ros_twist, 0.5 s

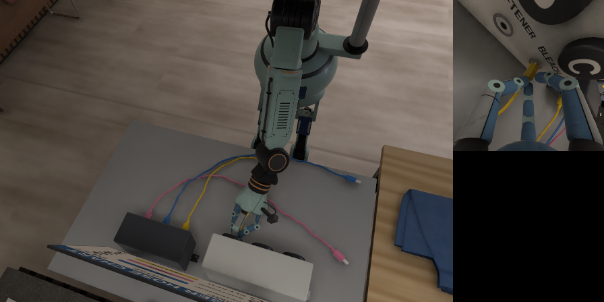R 691 -16 912, 68 -20 -70, 12 -92 38, 10, tips 0 -8 145, 19 11 146, -9 5 150. Base. Camera 966 104 1864, -48 -21 -85, -30 95 -7

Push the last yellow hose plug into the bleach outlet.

twist: {linear: {x: 0.000, y: 0.000, z: 0.000}, angular: {x: 0.00, y: 0.00, z: 0.00}}
gripper: {position: 0.005}
thumb: {thumb_x: 0.000, thumb_y: 0.007, thumb_z: -0.004}
index: {index_x: 0.000, index_y: 0.000, index_z: 0.000}
middle: {middle_x: 0.000, middle_y: 0.000, middle_z: 0.000}
cmd_vel: {linear: {x: 0.000, y: 0.000}, angular: {z: 0.000}}
